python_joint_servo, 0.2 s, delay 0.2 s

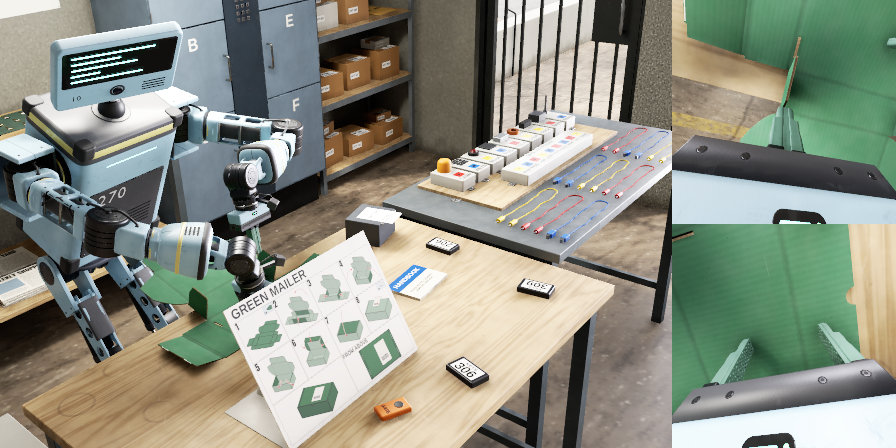R joints 108 9 -101 49 -75 65 -50, 642 -48 17, 2 29 -96, 100 -8 0, 91. L joints 106 35 -87 114 -106 89 76, 463 121 85, 14 -1 -99, -5 -100 0, 0. Torso joints 409. Base. Camera 1739 -1176 1021, -55 71 -44, 81 59 -5
right.servo_j([1.893, 0.163, -1.755, 0.853, -1.307, 1.128, -0.873])
right.gripper.move(0.091)
left.servo_j([1.849, 0.609, -1.514, 1.988, -1.857, 1.551, 1.320])
left.gripper.move(0.000)
torso.move(0.409)
base.move(0.000, 0.000, 0.000)

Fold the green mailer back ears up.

right.servo_j([1.870, 0.147, -1.759, 0.818, -1.308, 1.126, -0.902])
right.gripper.move(0.092)
left.servo_j([1.883, 0.500, -1.472, 1.658, -1.689, 1.608, 1.095])
